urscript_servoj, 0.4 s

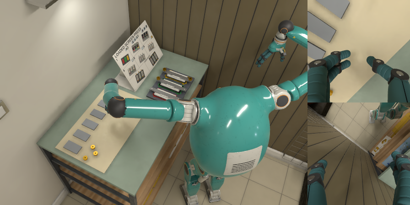R joints -20 109 65 122 -55 106 137, 267 -350 1153, 0 0 -100, 0 100 0, 126, tips 0 -75 146, 12 74 147, -12 74 147. L joints 61 114 -78 106 -74 60 -94, 314 553 905, 1 0 -100, -16 -99 0, 32, tips 0 25 145, 12 -25 146, -12 -24 146. Torso joints 472. Base. Camera -711 571 2262, 60 -15 -79, -23 -97 0
servoj([-0.3463, 1.9104, 1.1391, 2.1249, -0.9643, 1.8483, 2.3928]) # right
rq_move(0) # right
set_thumb([0.000, -0.075, 0.146]) # right
set_index([0.012, 0.074, 0.147]) # right
set_middle([-0.012, 0.074, 0.147]) # right
servoj([1.0731, 1.9969, -1.3590, 1.8545, -1.2969, 1.0467, -1.6479]) # left
rq_move(190) # left
set_thumb([0.000, 0.025, 0.145]) # left
set_index([0.012, -0.025, 0.146]) # left
set_middle([-0.012, -0.024, 0.146]) # left
set_torso([0.472])
set_base([0.000, 0.000, 0.0000])

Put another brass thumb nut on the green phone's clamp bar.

servoj([-0.3480, 1.9120, 1.1374, 2.1245, -0.9653, 1.8467, 2.3918]) # right
servoj([1.0848, 2.1377, -1.5950, 1.7166, -1.1035, 0.9487, -1.6548]) # left
set_index([0.012, -0.024, 0.146]) # left
set_middle([-0.012, -0.025, 0.146]) # left
